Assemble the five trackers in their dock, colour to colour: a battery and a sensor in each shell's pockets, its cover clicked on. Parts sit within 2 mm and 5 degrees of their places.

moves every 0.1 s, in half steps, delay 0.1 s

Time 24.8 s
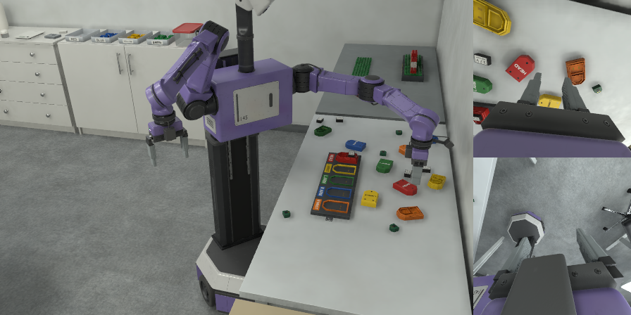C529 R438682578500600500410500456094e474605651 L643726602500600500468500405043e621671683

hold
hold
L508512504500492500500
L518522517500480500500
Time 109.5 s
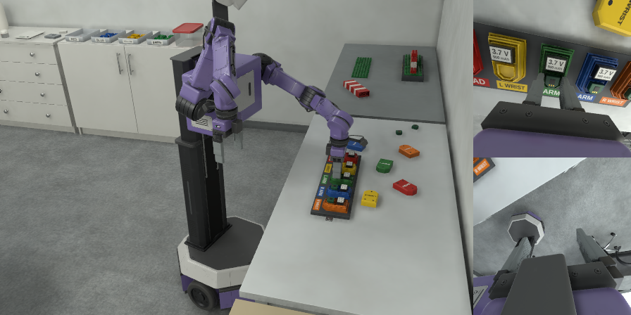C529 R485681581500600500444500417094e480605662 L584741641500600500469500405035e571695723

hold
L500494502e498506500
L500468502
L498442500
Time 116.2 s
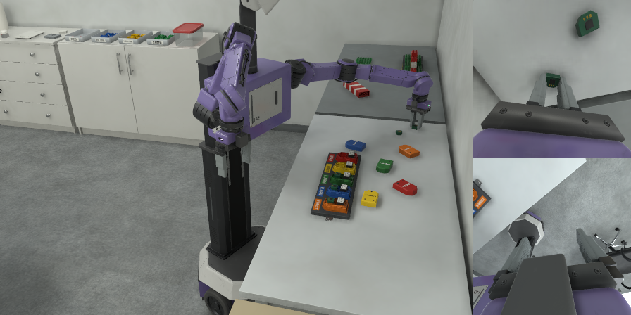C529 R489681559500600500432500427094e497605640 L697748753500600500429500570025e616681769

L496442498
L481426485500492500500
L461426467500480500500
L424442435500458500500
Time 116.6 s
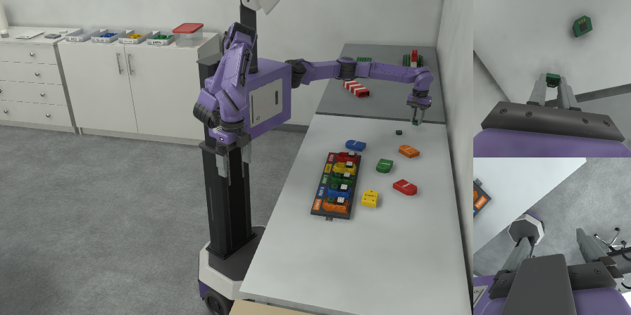C529 R489681559500600500432500427094e497605640 L696741752500600500428500569025e615679772

L389460406500440502500
L360478383500424502500
L345490370498418502500
L339498364498414502500
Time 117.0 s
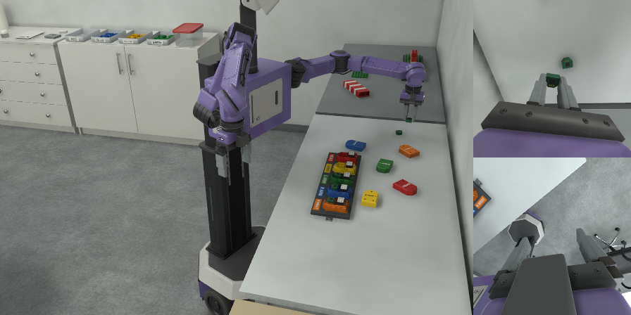C529 R489681559500600500432500427094e497605640 L681733739501600501411501545025e609674782

L337502364498412502500
L337502364498412504500
L339500364498412502500
Re502500500 L339500364498412502500e532528457
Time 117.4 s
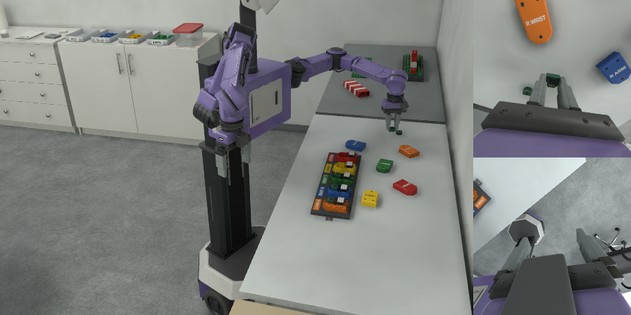C529 R489681559500600500432500427094e497605640 L654733716501600500400501497025e606672785

L339500362500412502500
L337502362500412502500
L339500362498412502500
L341500364498412500500e549566368
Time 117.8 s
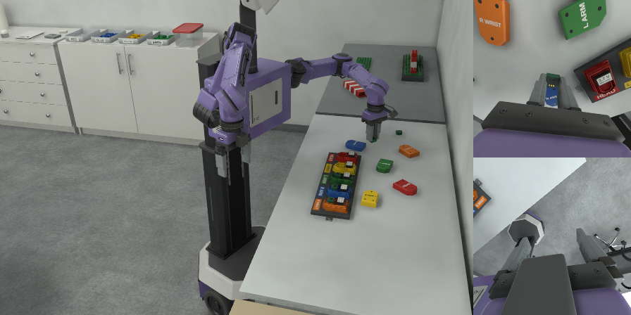C529 R489681559500600500432500427094e497605640 L628733693500600501414501448025e613678775

L343500368498414500500e540568351
L356502380498422500500e524568347
L380504397498434500500
L419514431498454502500
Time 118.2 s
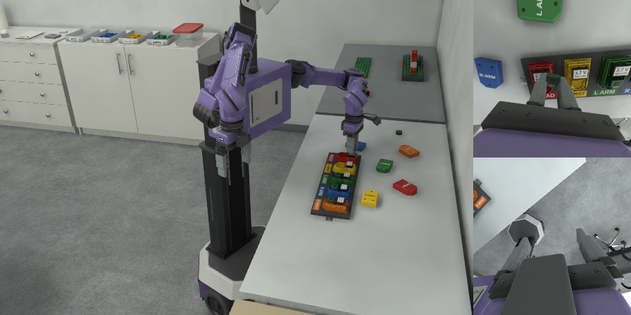C529 R489681559500600500432500427094e497605640 L602733671501600500449501414025e620689752

L453522460500474502500
L481524483500488502500
L492520496
L498514500
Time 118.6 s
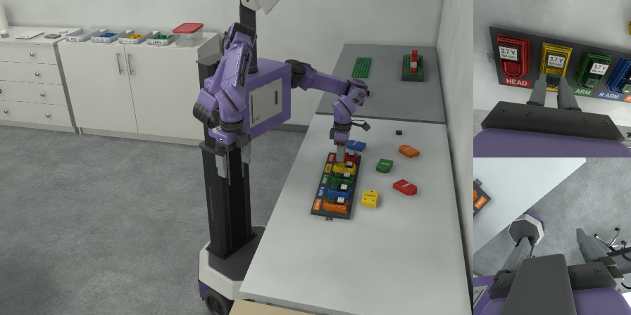C529 R489681559500600500432500427094e497605640 L591736661500600500468500405025e620695739

hold
hold
hold
L502506500
L504510500
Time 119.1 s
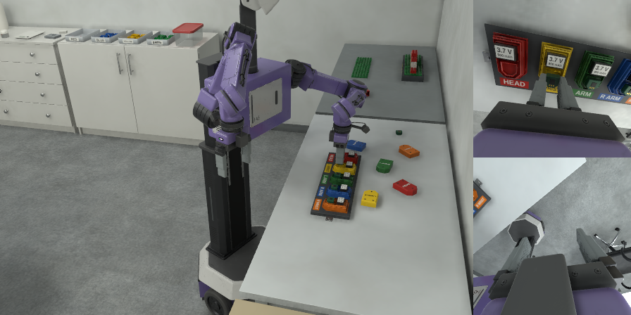C529 R489681559500600500432500427094e497605640 L591738661500600500469500405025e619696739

L502516500
L502518500
L500514500
L500510500500500500510
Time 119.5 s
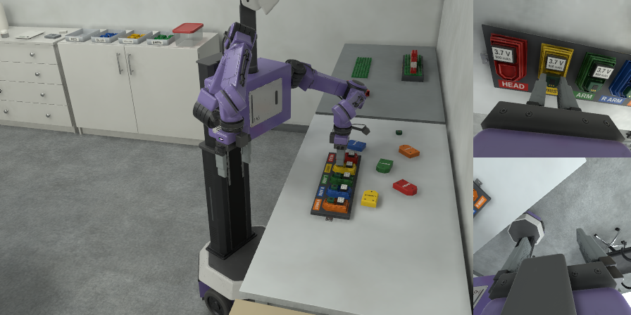C529 R489681559500600500432500427094e497605640 L591740661500600500468500405025e619697740

hold
hold
hold
L500496500
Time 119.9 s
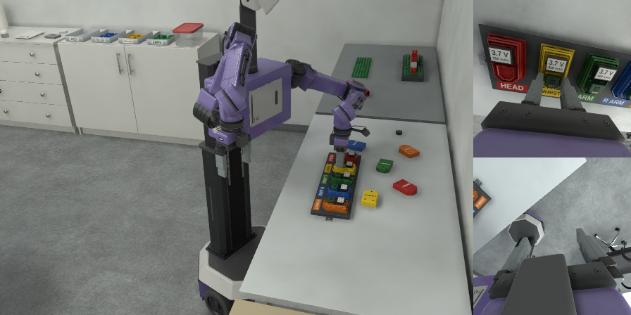C529 R489681559500600500432500427094e497605640 L591741661500600500468500405035e619697740

L500482500
L504468502500498500500
L515464515500490500500
L535470535500478500505
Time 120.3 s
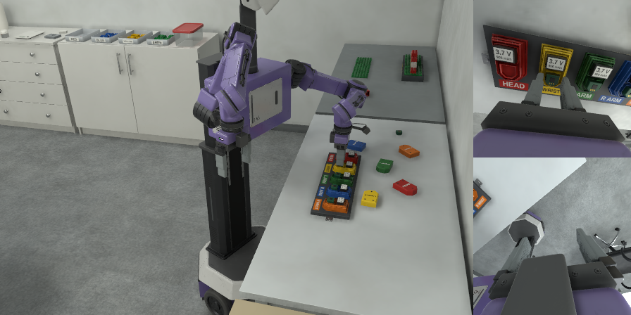C529 R489681559500600500432500427094e497605640 L592737662500600500470500405035e620695740

L570482567500458500500
L602492598500438500500
L628498621500424500500
L639498633500416498500
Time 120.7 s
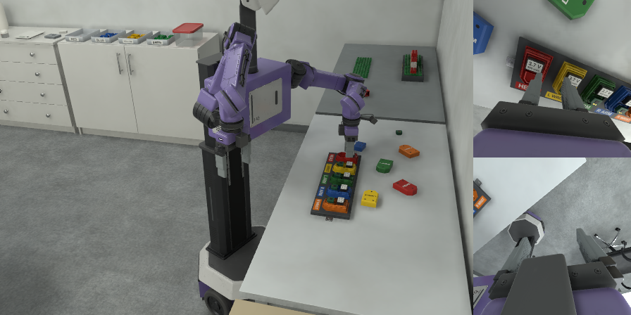C529 R489681559500600500432500427094e497605640 L604735673499600500495500400040e619692752

L643498638502412498500e455418638
L645498640502412500500
L645498640500410500500
L647500640500410500500
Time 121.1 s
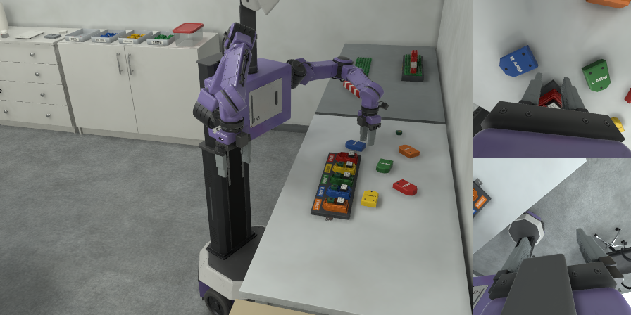C529 R489681559500600500432500427094e497606640 L628735696500600500544500410040e612680776

L647500642500412498500
L647502640502412498500
L645506638502412500500
L639518633502416500500
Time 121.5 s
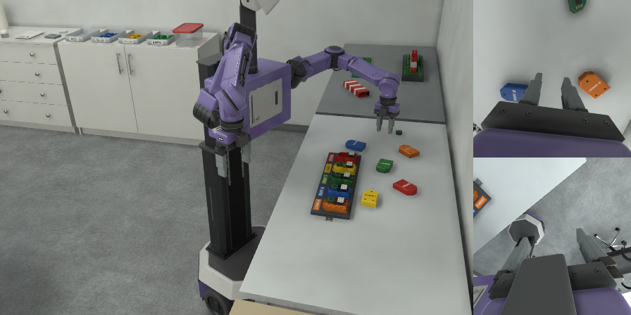C529 R489681559500600500432500427094e497606640 L653735719500600500583500444040e604671787

L618530615502428500500
L593540590502444498500
L556538554502464498500
L529530525
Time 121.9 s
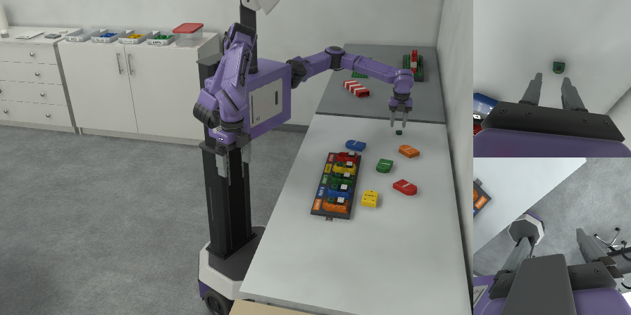C529 R489681559500600500432500427094e497606640 L672740738499600500598501482040e604672787

L510518506
hold
hold
hold
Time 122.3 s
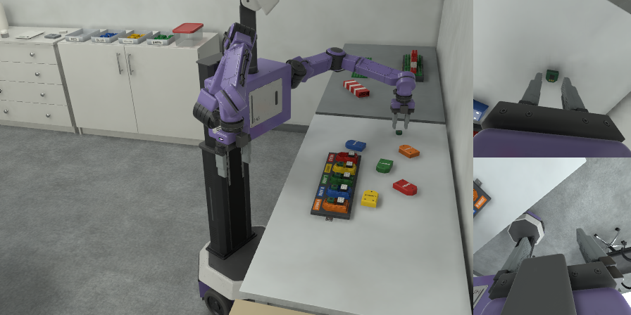C529 R489681559500600500432500427094e497606640 L674743740500600500599500487040e605673786

hold
L498520498
L498536498
L498538498
L500524498498500500460
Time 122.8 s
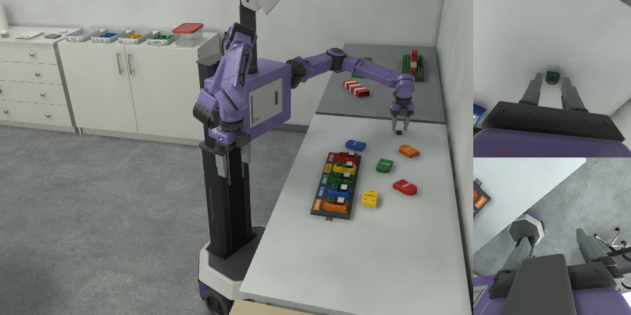C529 R489681559500600500432500427094e497606640 L674747740500600501599500486040e606673785

hold
hold
hold
L500496500
L500472500
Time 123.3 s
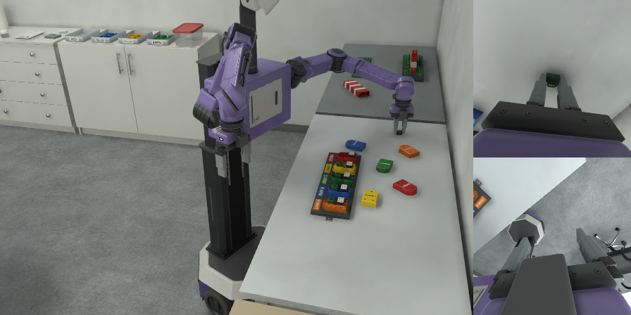C529 R489681559500600500432500427094e497606640 L674748740500600500599500486025e606674785

L498444498500502500500
L482426487500510500500
L461426473500524500500
L428442445502548500500
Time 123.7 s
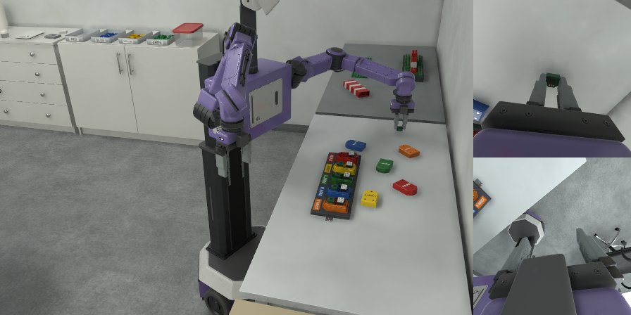C529 R489681559500600500432500427094e497606640 L673742739500600500599500485025e605672786

L395460420502570500500
L370478401500586502500
L354490390500594502500
L348496386500598502500
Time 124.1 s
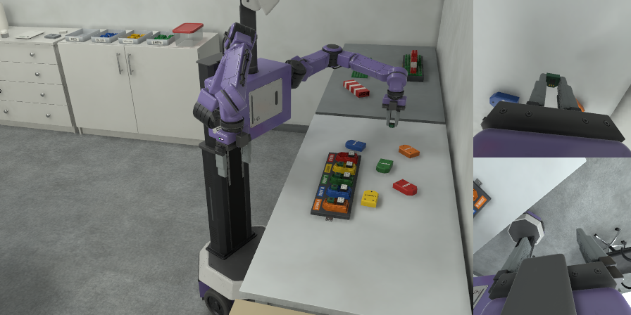C529 R489681559500600500432500427094e497606640 L659733728501600500588499452025e602669789

L346500384500600502500
L346500384500602502500
L346502386500602502500
L346500384500602502500e553550430
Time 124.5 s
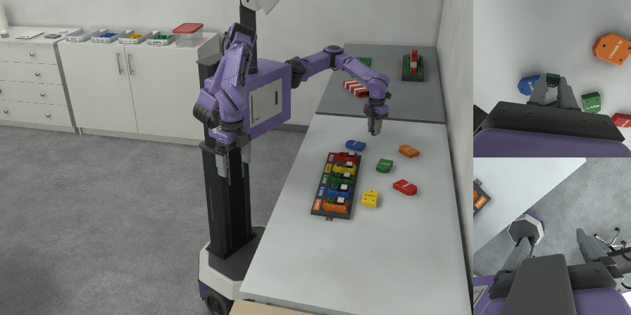C529 R489681559500600500432500427094e497606640 L633733709501600501548500412025e604671787

L348500386498598502500
L364504397498588502500
L385506414498574502500
L422514441498552500500
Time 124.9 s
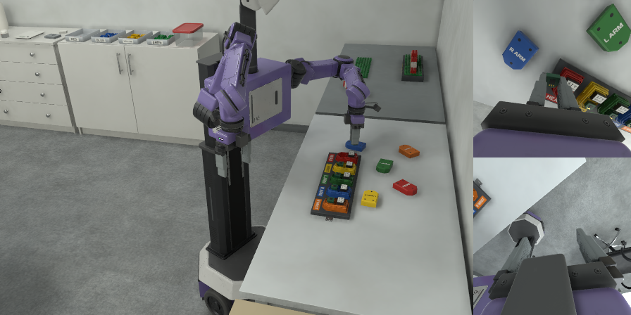C529 R489681559500600500432500427094e497605640 L608733690500600501492501400025e614680773

L453522468500530500500
L480524487
L492520496
L500514500
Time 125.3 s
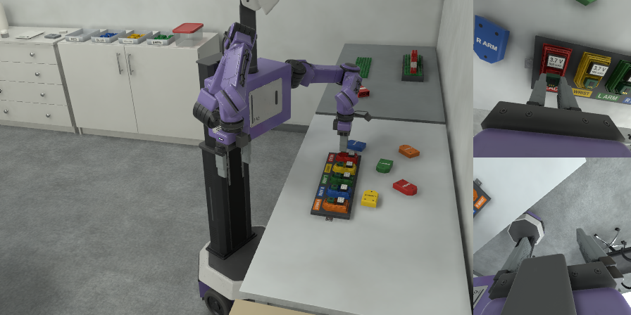C529 R489681559500600500432500427094e497605640 L598736682500600500469500405025e617685764

L500506500
hold
hold
L500506500
L500512502
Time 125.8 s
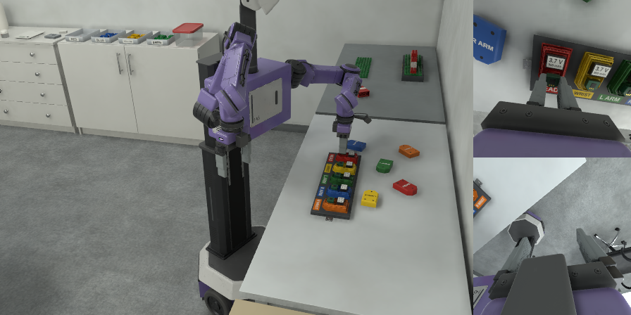C529 R489681559500600500432500427094e497605640 L598738682500600500469500405025e617686763

L500518502500502500500
L500518502
L500514500
L500510500500500500510
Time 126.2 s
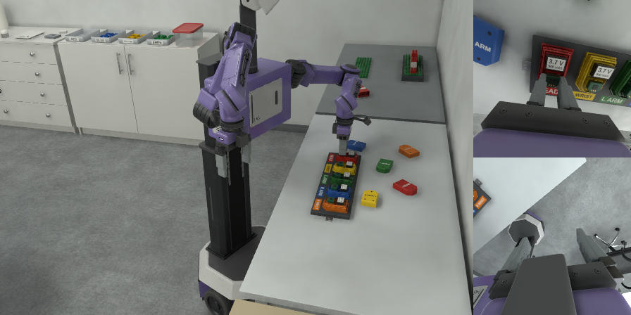C529 R489681559500600500432500427094e497605640 L598740682500600500468500405025e617686764

hold
hold
hold
L500496500
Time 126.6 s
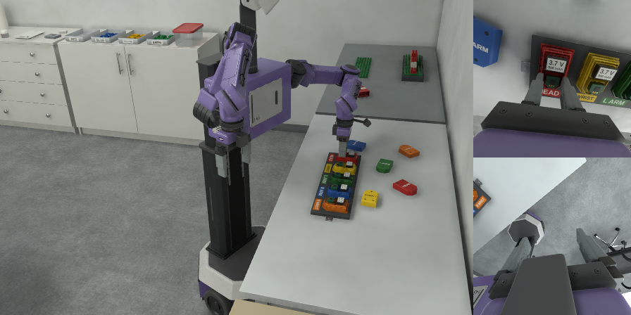C529 R489681559500600500432500427094e497605640 L598741682500600500468500405035e617687764

L500482500
L502468502
L509464514500504500500
L523470531500508500531
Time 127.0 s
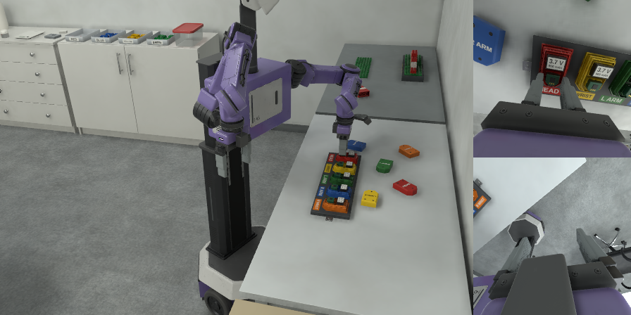C529 R489681559500600500432500427094e497605640 L598738682500600500468500405035e617686764

L546480560500518500500
L567492589500524500500
L578502613500530500500
L577512623500532500500
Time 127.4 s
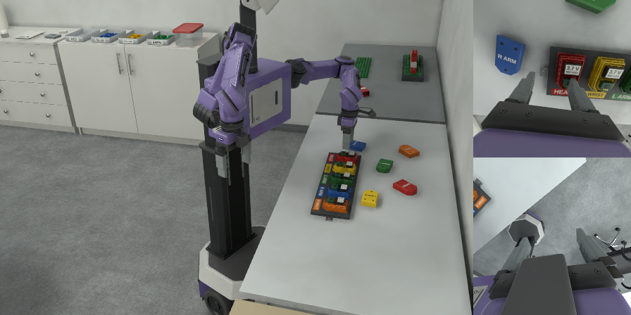C529 R489681559500600500432500427094e497605640 L606735693500600500459500409066e613679774

L564526610500530500500
L549536588500524500500
L528540555
L515532529
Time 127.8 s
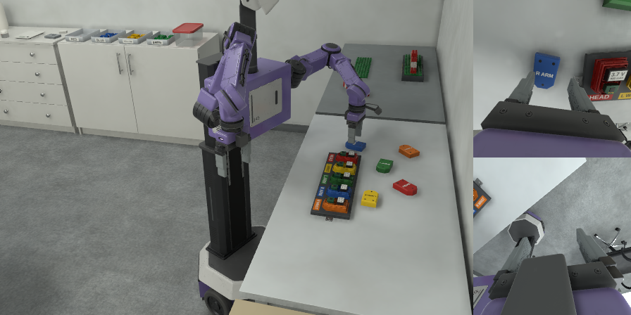C529 R489681559500600500432500427094e497605640 L616740711500600500444500417066e601669790

L506520510500502500500
hold
hold
hold
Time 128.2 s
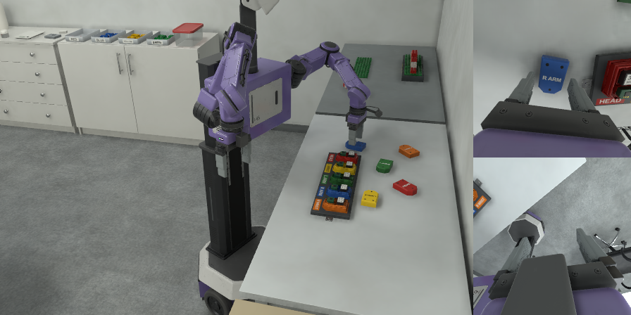C529 R489681559500600500432500427094e497605640 L618743713500600500443500418066e599668792

L500522498
L500540498
L500542500
L500526500500500500460
L500510500500500500460
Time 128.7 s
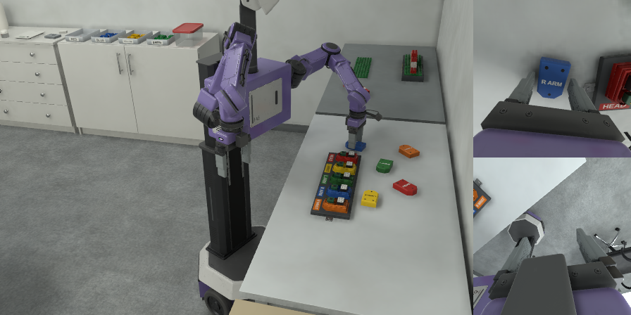C529 R489681559500600500432500427094e497605640 L618748713500600500443500418066e600669791

L500504500500500500460
L500504500500500500490
L500498500500500500490
L500474500500500500490
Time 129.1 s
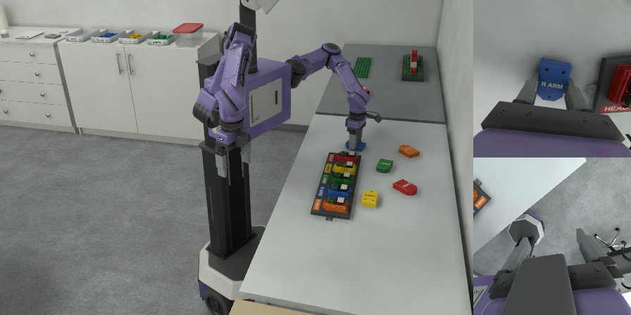C529 R489681559500600500432500427094e497605640 L618749713500600500443500418051e600669791

L498444496
L493424480500498500500
L480424455500496500500
L465440411502492500500
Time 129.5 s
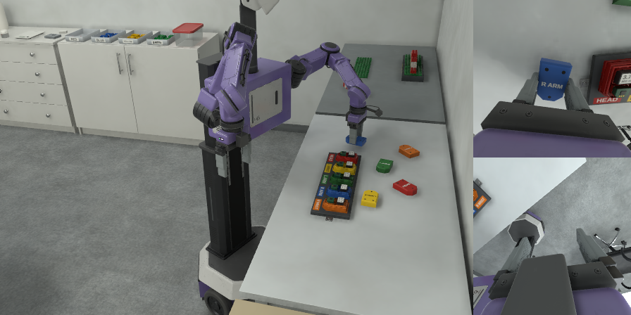C529 R489681559500600500432500427094e497605640 L616739710500600500444500417051e600669791

L451458368502490500500e590574391
L440478336500486500500
L431490319498484500500
L427496313498482500500
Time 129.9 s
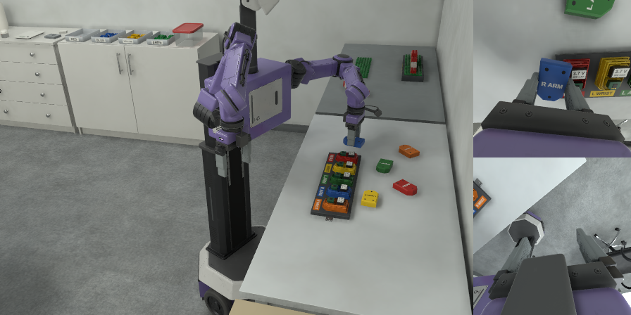C529 R489681559500600500432500427094e497606640 L609734689500600501449501414051e612678777

L425498311498484500500
L423498311498484500500
L425500311498484500500e492530290
L425500311498484500500e470520297
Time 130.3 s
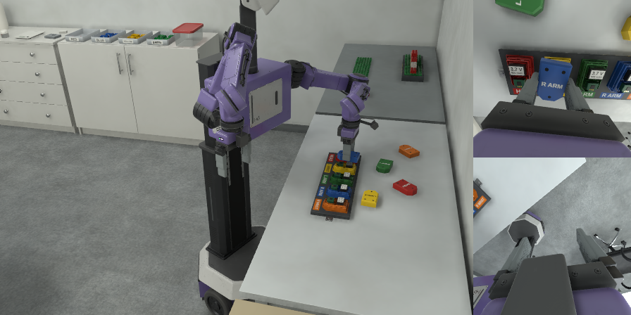C529 R489681559500600500432500427094e497606640 L597733658500600501458500409051e621689742

L427502315498484500500e449510308
L434500333498486498500e438500332
L445502360498488498500
L464508405
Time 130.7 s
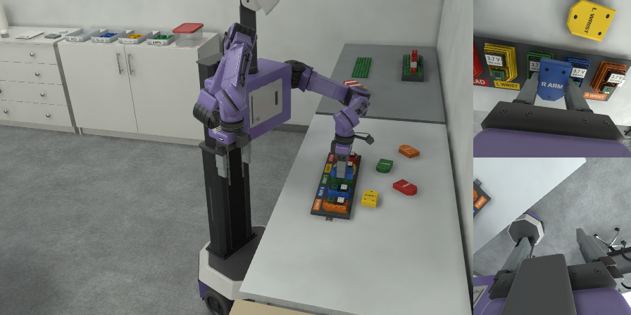C529 R489681559500600500432500427094e497606640 L585733628500600501466501406051e615691708

L482516445
L495518476
L502516492
hold
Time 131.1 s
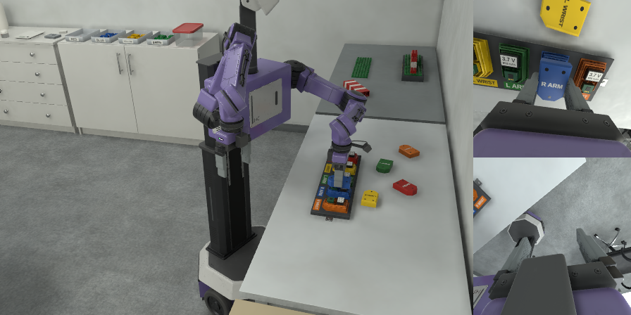C529 R489681559500600500432500427094e497606640 L581735618500600500468500405051e608691697

hold
L500502500
hold
hold
L500512500
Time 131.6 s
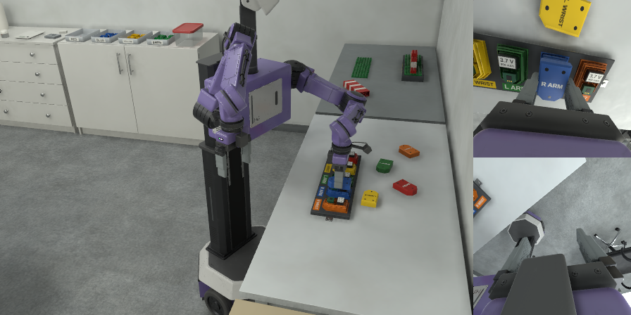C529 R489681559500600500432500427094e497606640 L582736618500600500468500405051e608692697

L500522502
L500530502
L500532502
L500532500
